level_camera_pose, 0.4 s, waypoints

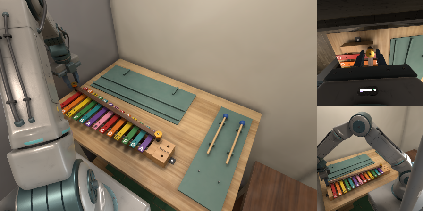R -379 527 624, 1 100 -1, 53 0 85, 33. Camera 1436, 0 73 68, 100 -1 0
R405632406501600499553500585033

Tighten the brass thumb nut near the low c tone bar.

R405632406501600499466501594033
